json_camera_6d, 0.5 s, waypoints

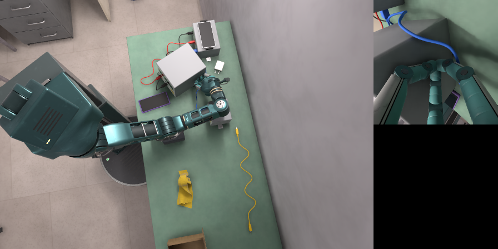R 60 -218 1248, -47 -34 81, -22 94 26, 0, tips 0 -5 152, 5 3 154, -5 3 154. Base. Camera 1253, 0 -19 -98
{"arm": {"position": [0.060, -0.218, 1.248], "rotation": [0.854, 0.053, 0.518, -0.218, 0.940, 0.263], "gripper": 0.000, "thumb": [0.000, -0.005, 0.152], "index": [0.005, 0.003, 0.154], "middle": [-0.005, 0.003, 0.154]}, "base": [0.000, 0.000, 0.000]}

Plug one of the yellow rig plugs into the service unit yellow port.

{"arm": {"position": [0.057, -0.220, 1.252], "rotation": [0.855, 0.065, 0.514, -0.224, 0.941, 0.252], "gripper": 0.071, "thumb": [0.000, 0.035, 0.116], "index": [-0.042, -0.024, 0.094], "middle": [0.042, -0.024, 0.093]}, "base": [0.000, 0.000, -0.002]}
